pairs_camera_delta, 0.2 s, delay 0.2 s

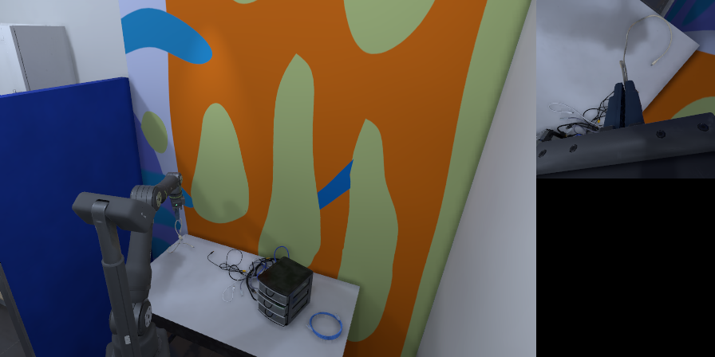R -484 205 1775, -4 90 43, -36 -42 83, 3. Camera 1227, 4 -91 -42

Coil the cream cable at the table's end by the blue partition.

position x=+45 y=+26 z=+65 rotation rx=+0.9 ry=-20.6 rz=-10.0 grip=+1
